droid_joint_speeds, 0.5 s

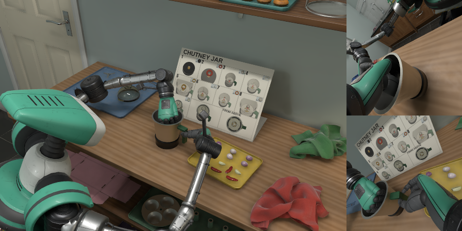R joints 103 44 -56 90 110 -61 57, 637 -35 94, -35 84 -41, 93 25 -28, 9, tips 16 30 124, 16 63 125, 6 45 63, -10 43 56, -22 42 51. L joints 127 32 -79 76 128 -88 -72, 596 54 55, 13 -8 -99, 48 87 -1, 17, tips 15 -25 125, 16 -69 125, 6 -45 63, -10 -43 56, -22 -42 51. Torso joints 38. Base. Camera 160 -889 878, 36 73 -58, 90 -44 0

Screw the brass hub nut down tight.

[0.00, 0.00, 0.00, 0.00, 0.00, 0.00, 0.00, 1.00, 0.000, 0.000, 0.000, 0.000, 0.000, 0.000, 0.000, 0.000, 0.000, 0.000, 0.000, 0.000, 0.000, 0.000, 0.000, -0.02, -0.14, 0.05, -0.21, 0.03, -0.25, -0.31, 0.81, 0.000, 0.028, 0.006, -0.003, -0.027, 0.006, 0.000, 0.000, 0.000, 0.000, 0.000, 0.000, 0.000, 0.000, 0.000, 0.000, 0.000, 0.000, 0.000]
